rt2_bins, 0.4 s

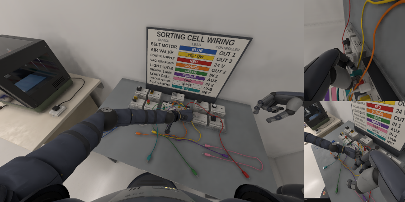R 340 -411 1156, -41 64 -65, 91 35 -22, 16, tips 15 25 124, 15 68 125, 6 44 74, -10 40 66, -21 39 60. L 535 -237 862, 76 -29 -58, 35 94 -1, 3, tips 14 -35 124, 15 -61 126, 7 -45 63, -10 -43 56, -22 -42 51. Base. Head 0 50. Camera 126 0 1496, 64 0 -77, 0 -100 0

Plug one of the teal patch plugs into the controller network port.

0 128 128 128 128 128 128 214 128 128 128 128 128 128 128 128 128 128 128 128 128 128 128 129 131 121 127 127 127 255 129 122 124 130 135 123 128 128 128 128 128 128 128 128 128 128 128 128 128 128
